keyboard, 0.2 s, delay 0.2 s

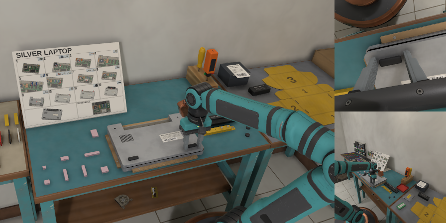R 200 951 1020, 2 100 -6, -93 0 -38, 48. Camera 994, 7 62 79, 99 -11 0

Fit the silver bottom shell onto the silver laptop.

> r11 z6
